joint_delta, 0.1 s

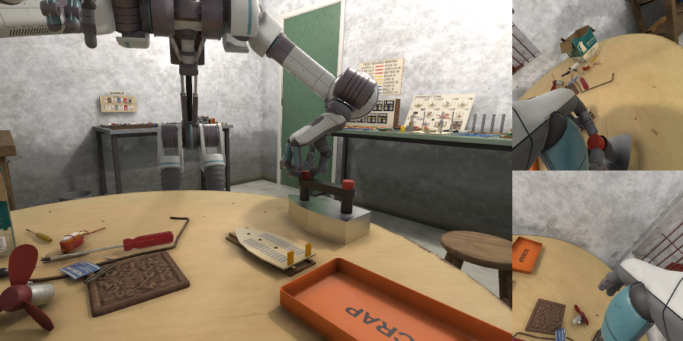R joints 81 58 -51 131 -127 93 -120, 613 -211 423, 0 0 -100, 100 0 0, 119, tips 21 -14 152, 30 130 154, 6 130 155. L joints 35 51 -27 108 82 -73 -56, 549 258 113, -1 1 -100, -11 99 1, 10, tips 24 -37 132, 26 -79 134, 9 -54 86. Torso joints 504. Base. Camera 1235 -54 291, -95 25 -21, 25 97 0

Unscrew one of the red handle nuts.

R502500501500501502499500 L418513557570368604753490t501495498i501504499m500500496 T499 B500500500
